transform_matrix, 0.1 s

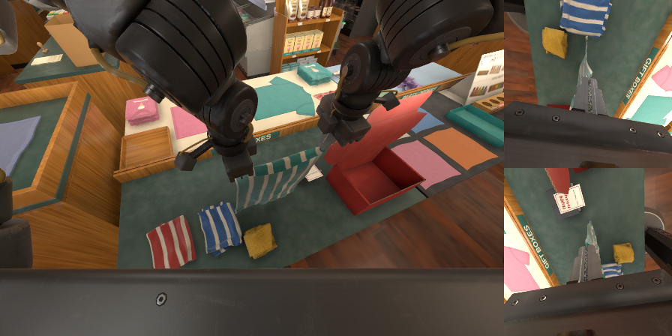R 437 -195 1174, 15 -2 -99, -93 -34 -14, 2. L 354 35 1166, 15 -2 -99, 93 34 14, 3. Base. Head 0 54. Camera 123 0 1503, 58 0 -81, 0 -100 0
right matrix: 0.331 -0.931 0.152 0.437 -0.941 -0.338 -0.020 -0.195 0.069 -0.136 -0.988 1.174; gripper: 0.002
left matrix: -0.329 0.932 0.153 0.354 0.942 0.336 -0.020 0.035 -0.070 0.137 -0.988 1.166; gripper: 0.003
base: 0.000 0.000 0.000
head: -0.001 0.950

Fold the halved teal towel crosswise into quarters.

right matrix: 0.331 -0.931 0.152 0.437 -0.941 -0.338 -0.020 -0.195 0.070 -0.136 -0.988 1.174; gripper: 0.004
left gripper: 0.004
head: -0.002 0.949
